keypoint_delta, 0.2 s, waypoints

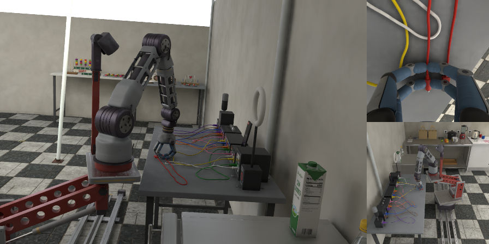R -64 621 1877, -8 100 1, -92 -7 -38, 0, tips 18 -8 131, 18 6 132, -18 11 130, -18 -12 130. Base. Camera 1420, 1 21 98, 100 -7 0

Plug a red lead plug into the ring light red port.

R500500500t500507496i500489493m500491495r500509496
